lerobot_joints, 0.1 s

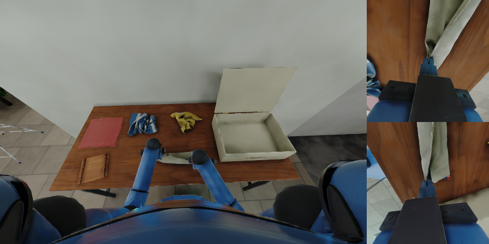R joints -29 -14 121 -7 -95 -63, 363 -88 84, 24 0 -97, 97 1 24, 2. L joints -13 -4 106 -2 -94 -77, 431 144 44, 14 0 -99, -99 0 -14, 2. Torso joints 740. Base. Camera 104 -3 858, 60 -2 -80, -4 -100 0
{"right_j1.pos": -29.0, "right_j2.pos": -14.1, "right_j3.pos": 121.0, "right_j4.pos": -6.6, "right_j5.pos": -94.7, "right_j6.pos": -62.6, "right_grip.pos": 2, "left_j1.pos": -12.6, "left_j2.pos": -4.4, "left_j3.pos": 105.6, "left_j4.pos": -1.9, "left_j5.pos": -93.6, "left_j6.pos": -77.4, "left_grip.pos": 2, "t1.pos": 740.4, "forward.pos": 0.0, "left.pos": 0.0, "turn_left.pos": 0.0}

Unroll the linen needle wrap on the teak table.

{"right_j1.pos": -29.0, "right_j2.pos": -14.1, "right_j3.pos": 121.0, "right_j4.pos": -6.6, "right_j5.pos": -94.7, "right_j6.pos": -62.7, "right_grip.pos": 5, "left_j1.pos": -12.5, "left_j2.pos": -3.8, "left_j3.pos": 104.1, "left_j4.pos": -1.9, "left_j5.pos": -92.4, "left_j6.pos": -77.4, "left_grip.pos": 0, "t1.pos": 740.5, "forward.pos": 0.0, "left.pos": 0.2, "turn_left.pos": 0.0}
